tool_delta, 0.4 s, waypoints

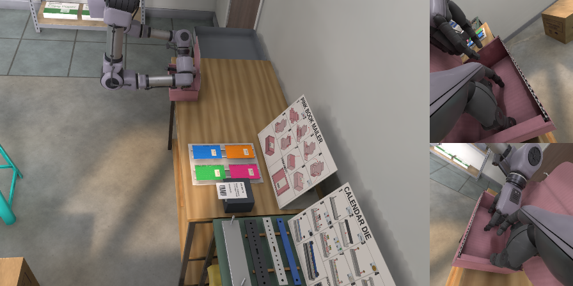R 3 1150 1434, 0 100 5, 15 -4 99, 24, tips 15 19 124, 23 73 126, 5 43 74, -11 40 66, -27 38 59. L -15 1223 1548, -1 100 0, -22 -1 98, 45, tips 15 -6 124, 24 -88 125, 5 -43 74, -11 -40 66, -27 -38 59. Base. Camera 2039, 10 73 67, 99 -14 0

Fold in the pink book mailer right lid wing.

R470462467498518519507t500496500i500504500m500500500r500500500l500500499 L488499506496499499502t500500500i501496501m500500500r500500499l500500500 B500500500
